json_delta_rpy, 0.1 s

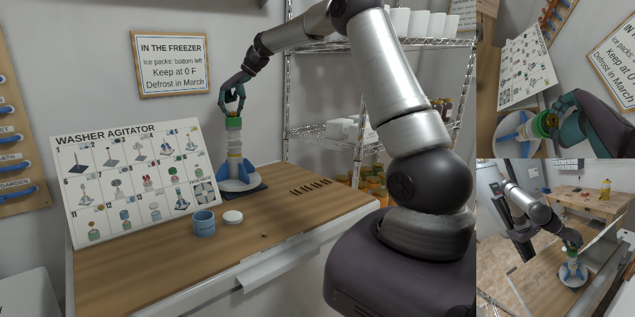R 655 -103 290, -1 0 -100, 77 64 -1, 18, tips 10 29 123, 25 63 125, 6 62 125, -10 40 63, -21 39 57. Base. Camera -32 487 432, 71 -63 -33, -67 -74 -4

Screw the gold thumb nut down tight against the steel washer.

{"arm": {"position": {"x": -0.2, "y": -0.1, "z": 0.6}, "rotation": {"roll": 0.0, "pitch": 0.2, "yaw": -10.2}, "grip": 0.03}}
